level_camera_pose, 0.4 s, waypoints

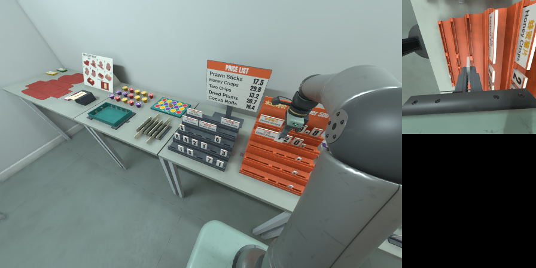R 363 437 406, 0 100 0, 42 0 91, 5. Base. Camera 684, 0 73 68, 100 0 0
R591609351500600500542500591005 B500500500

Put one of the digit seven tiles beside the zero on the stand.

R626606350500600500542500591000
